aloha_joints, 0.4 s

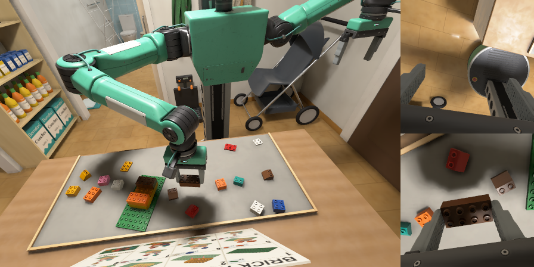R joints 94 47 -102 98 -89 80 67, 609 -254 100, 1 1 -100, -28 -96 -1, 62. L joints -7 115 25 126 -60 88 -137, 398 370 320, 0 0 -100, 0 -100 0, 110. Torso joints 616. Base. Camera 954 -251 567, -76 9 -65, 17 98 -7
[-0.122, 2.014, 0.437, 2.198, -1.043, 1.536, -2.397, 1.00, 1.642, 0.815, -1.787, 1.712, -1.547, 1.388, 1.175, 0.57, 0.616, 0.000, 0.000, 0.000]

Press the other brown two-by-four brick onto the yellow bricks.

[-0.119, 2.020, 0.442, 2.191, -1.034, 1.543, -2.401, 1.00, 1.696, 1.038, -1.829, 1.743, -1.532, 1.396, 1.024, 0.46, 0.611, 0.000, 0.000, 0.000]
